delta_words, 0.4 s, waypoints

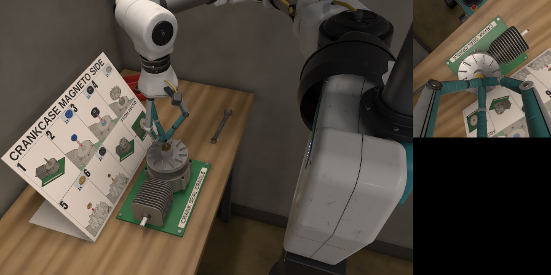R -102 621 619, 0 100 -1, -100 0 -6, 1, tips 0 -6 197, 6 4 198, -6 4 198. Base. Camera 815, 0 71 70, 100 0 0

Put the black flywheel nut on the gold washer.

R right 2 down 16 away 9 ccw 4 close 1t500507498i490494496m511494496 B501500500
